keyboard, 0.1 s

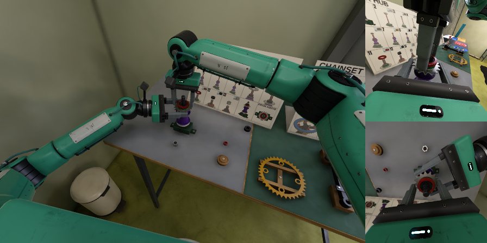R 2 402 474, 0 100 -1, -97 1 23, 56. L 1 430 475, 99 10 13, 14 -1 -99, 67. Base. Camera 556, 0 73 68, 100 0 0

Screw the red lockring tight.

R> q13 L> x10
